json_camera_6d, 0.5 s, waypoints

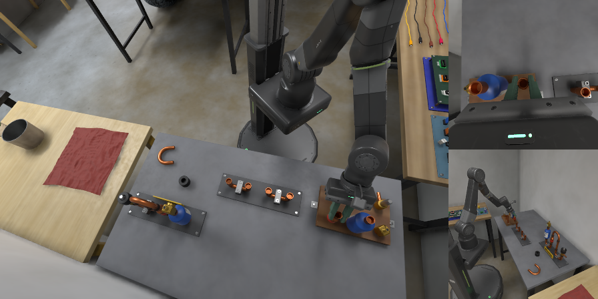R 335 198 625, -3 82 56, -95 -20 25, 21. Base. Camera 1592, -14 -44 -89
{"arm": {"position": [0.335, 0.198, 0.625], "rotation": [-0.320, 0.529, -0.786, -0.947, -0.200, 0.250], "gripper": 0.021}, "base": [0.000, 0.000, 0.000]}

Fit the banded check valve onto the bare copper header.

{"arm": {"position": [0.322, 0.182, 0.601], "rotation": [-0.321, 0.531, -0.784, -0.947, -0.199, 0.253], "gripper": 0.000}, "base": [0.000, 0.000, 0.000]}
